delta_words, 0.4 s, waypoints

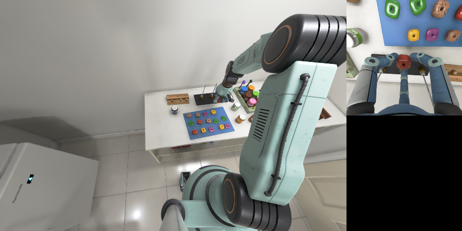R 305 632 475, 0 100 1, -95 0 31, 30, tips 0 -23 147, 19 12 146, -20 12 146. Base. Camera 731, 0 87 49, 100 0 0

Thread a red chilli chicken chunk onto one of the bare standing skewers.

R left 50 up 63 away 44 cw 2 close 15t500505498i495496498m505497498
